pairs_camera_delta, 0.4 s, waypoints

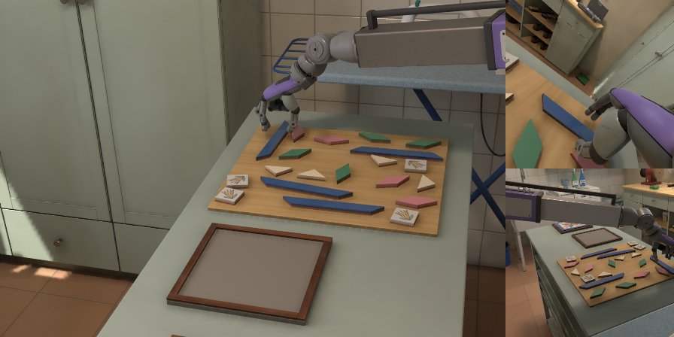R 60 -102 1777, 4 88 48, -94 -13 33, 45, tips 15 17 122, 24 77 123, 6 77 123, -9 32 78, -18 32 71. Base. Camera 814, -4 -88 -48

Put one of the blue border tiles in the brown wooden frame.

position x=+1 y=+26 z=+14 rotation rx=+0.5 ry=+0.0 rz=+0.0 grip=-1 thumb thumb_x=+0 thumb_y=+0 thumb_z=+0 index index_x=+0 index_y=+0 index_z=+0 middle middle_x=+0 middle_y=+0 middle_z=+0 ring ring_x=+0 ring_y=+0 ring_z=+0 little little_x=+0 little_y=+0 little_z=+1 | base forward=+0 left=+0 turn_left=+0.0
